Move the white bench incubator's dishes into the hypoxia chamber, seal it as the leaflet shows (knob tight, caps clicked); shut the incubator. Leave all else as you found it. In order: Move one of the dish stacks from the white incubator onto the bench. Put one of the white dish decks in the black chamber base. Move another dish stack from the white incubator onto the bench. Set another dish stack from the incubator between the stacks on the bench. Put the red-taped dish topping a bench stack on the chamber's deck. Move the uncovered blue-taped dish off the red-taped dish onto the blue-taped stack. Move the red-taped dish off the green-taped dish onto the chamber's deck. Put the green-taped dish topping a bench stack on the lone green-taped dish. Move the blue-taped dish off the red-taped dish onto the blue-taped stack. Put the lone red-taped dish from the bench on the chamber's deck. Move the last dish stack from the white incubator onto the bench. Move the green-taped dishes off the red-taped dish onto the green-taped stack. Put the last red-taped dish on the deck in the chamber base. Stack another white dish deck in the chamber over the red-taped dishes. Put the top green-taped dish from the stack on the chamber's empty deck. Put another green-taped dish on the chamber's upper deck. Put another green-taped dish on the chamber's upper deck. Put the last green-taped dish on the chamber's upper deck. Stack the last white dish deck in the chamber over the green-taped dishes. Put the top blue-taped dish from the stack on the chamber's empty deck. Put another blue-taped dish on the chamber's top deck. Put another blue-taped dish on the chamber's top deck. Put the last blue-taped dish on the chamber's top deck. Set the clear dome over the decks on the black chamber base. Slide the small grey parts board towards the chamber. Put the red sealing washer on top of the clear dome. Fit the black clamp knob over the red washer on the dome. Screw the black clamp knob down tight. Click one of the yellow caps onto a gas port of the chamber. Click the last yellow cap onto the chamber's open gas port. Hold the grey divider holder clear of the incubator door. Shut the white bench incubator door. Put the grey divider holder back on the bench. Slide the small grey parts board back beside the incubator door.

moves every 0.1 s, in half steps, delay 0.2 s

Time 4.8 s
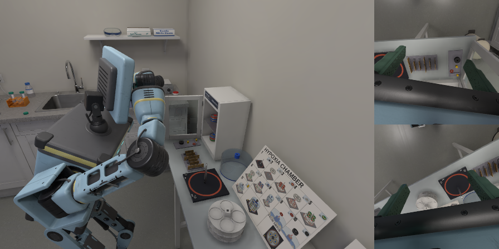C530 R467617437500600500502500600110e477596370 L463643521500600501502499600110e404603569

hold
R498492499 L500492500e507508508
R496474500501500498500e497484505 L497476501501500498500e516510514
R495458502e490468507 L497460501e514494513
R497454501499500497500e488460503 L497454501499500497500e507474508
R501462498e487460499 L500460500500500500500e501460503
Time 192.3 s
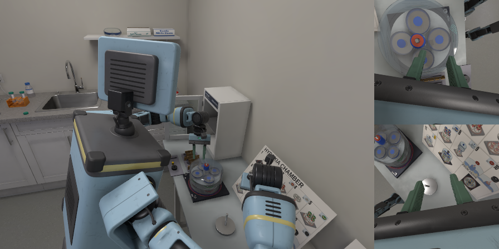C530 R569645385516581556596500471050e535620285 L518676470499595470400501505045e452638525

L431552547517494501500
L438564544517494501505
L445574538517496501500
L448576535517496501500
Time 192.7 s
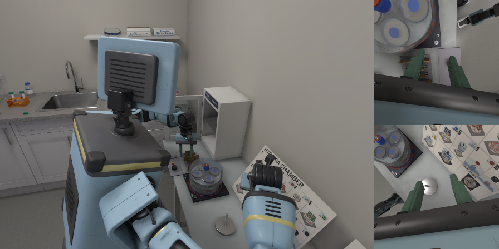C530 R569645385516581556596500471050e535620285 L500687482500599484400500500050e436640531

L453572533517494501500
L460566530515494501500
L468550520511496501500
L478532514507498499500
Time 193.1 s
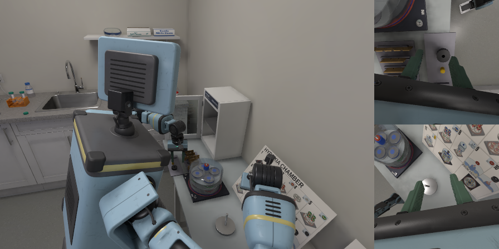C530 R569645385517581556596500471050e535620285 L491700488500600495400500497050e426645533

L492514507
hold
L500500500
hold
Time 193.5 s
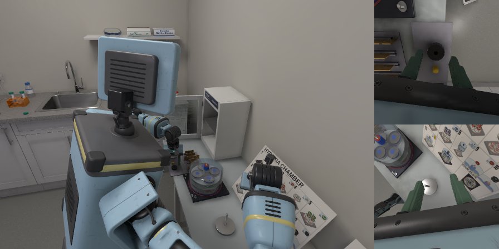C530 R569645385517581556596500471050e535620285 L487706490501600500400501496050e423646533

L500502500
L503514499
L503526499e505504498
L503530499
L503526499
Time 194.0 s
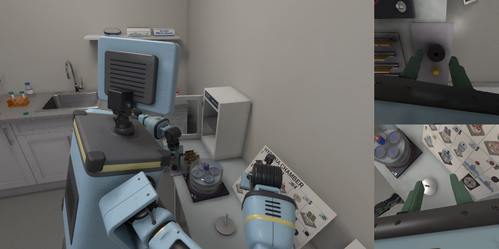C530 R569645385517581556596500471050e535620285 L487709490500600500400500496050e423647533

L500520500
L500514500
hold
L500502500
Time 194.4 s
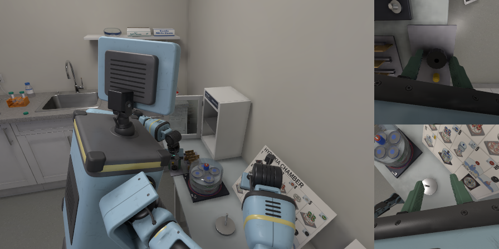C530 R569645385517581556596500471050e535621285 L487714490500600500400500496050e424649532

L500500500500500500479
hold
hold
hold
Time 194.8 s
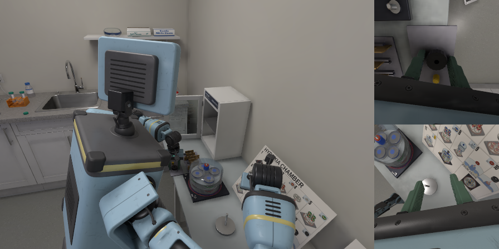C530 R569645385517581556596500471050e535621285 L487714490500600500400500496036e424649532

hold
L500500500500500500493
L500500500500500500504
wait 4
L503482499500496500500
L509460495500494500500
L522440486500492500500
L533428478499488502500
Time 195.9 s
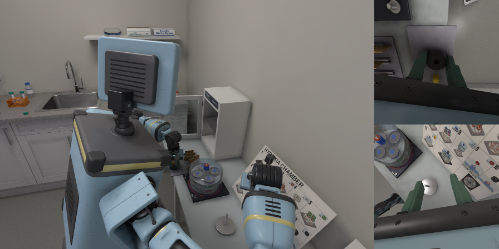C530 R569645385517581556596500471050e535621285 L488711490501600500400501494035e425648532

L541420473499486502500
L544418472500486500500e562466490
L547418471500486500500
L550420468500486500500
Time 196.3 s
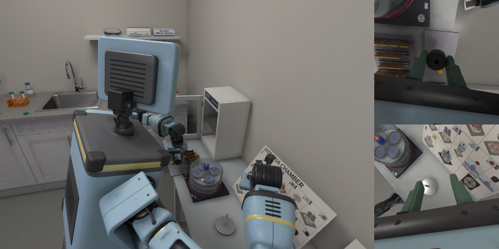C530 R569645385517581556596500471050e535621285 L497693485500600500401500484035e436642531

L557430463499486502500
L566440458500484500500
L575456453500484500500
L580472452500484500500
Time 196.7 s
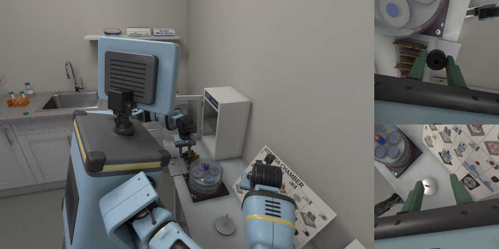C530 R569645385517581556596500471050e535621285 L509678477500600500404500473035e451636525

L578488452500486500500
L571496456501488498500
L556500466501492498500e546488460
L537500478501494498500
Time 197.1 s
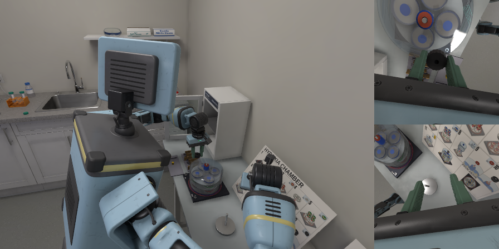C530 R569645385517581556596500471050e535621285 L526674467499600500407499463035e468633514

L518500491
L505502498
hold
hold
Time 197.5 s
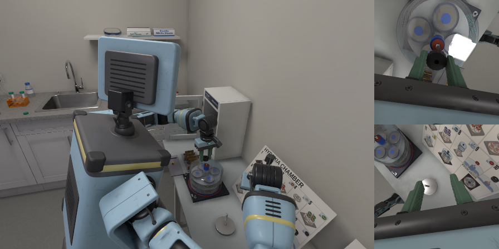C530 R569645385517581556596500471050e535620285 L531674464500600500408500460035e471632510

hold
L504502491
L506504483
L506508483
L504510491
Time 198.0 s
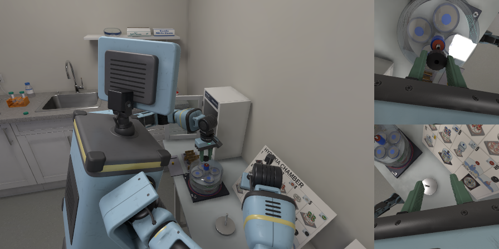C530 R569645385517581556596500471050e535621285 L532675462500600500408500460035e473632509

L502506496
L501502498
hold
hold
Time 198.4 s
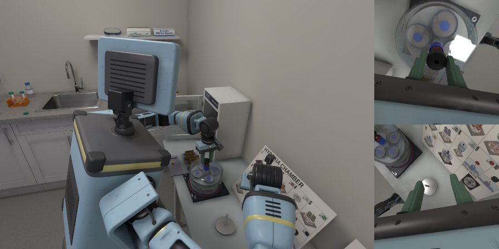C530 R569645385517581556596500471050e535620285 L532676461500600500408500460035e473633508

hold
L500502500
L500504500
L500506500
L500506500
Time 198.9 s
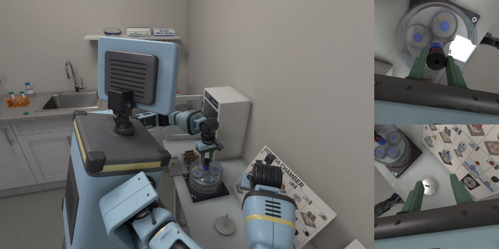C530 R569645385517581556596500471050e535620285 L532677461500600500408500460035e473633508

L500508500
hold
L499502502499500502500
L499504502
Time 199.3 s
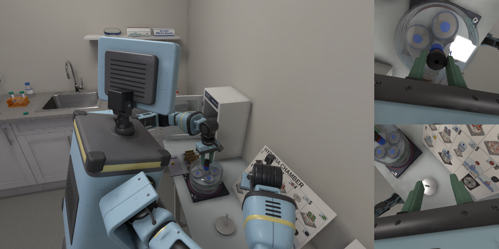C530 R569645385517581556596500471050e535620285 L533677461501600500408501460035e473634508

hold
L499506502
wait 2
L499506502500548500500
L499508502500596500500
L499508502501616498500e499494502
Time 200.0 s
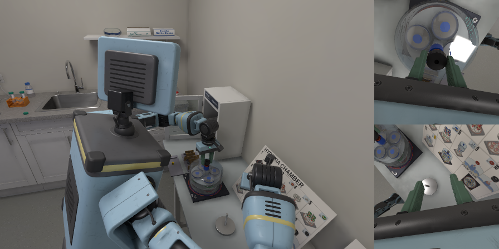C530 R569645385517581556596500471050e535620285 L533678461500600500407500464035e473634508

L499508502503618499500e498492504
L499508502503618499500e499494502
L499508502501620498500e499496502
L499508502501620498500e497496501
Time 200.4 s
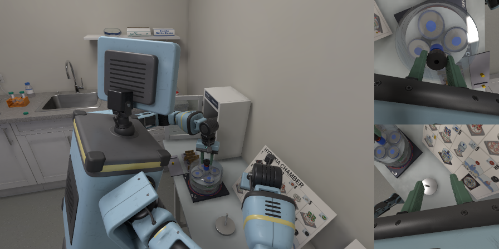C530 R569645385516581556596500471050e535621285 L533678461500600500416500555035e473632508

L499508502501618498500e499498502
L499508502501618498500e499498502
L499508502503618499500
L499508502503618499500
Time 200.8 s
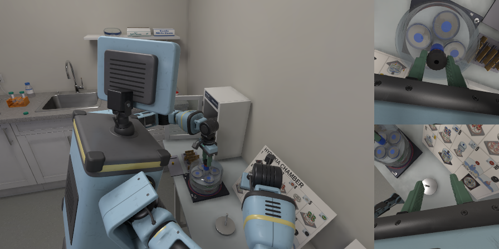C530 R569645385516581556596500471050e535621285 L533678461500600499488501599035e473631509

L499508502502618501500
L499508502500620500500e499496502
L499508502501620498500e499494502
L499508502501618498500e499496502
